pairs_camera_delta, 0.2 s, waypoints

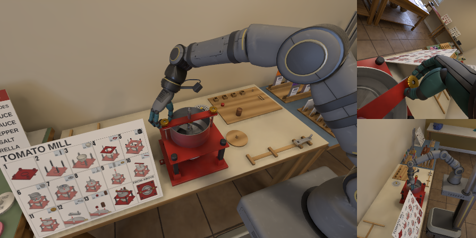R -50 10 579, 6 73 68, -77 47 -43, 33, tips 13 16 105, 18 62 105, 4 62 105. Base. Camera 1409, -6 -73 -68

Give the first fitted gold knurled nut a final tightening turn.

position x=+0 y=+1 z=+0 grip=-25 thumb thumb_x=+0 thumb_y=+9 thumb_z=+0 index index_x=+0 index_y=-9 index_z=+0 middle middle_x=+0 middle_y=-8 middle_z=+0
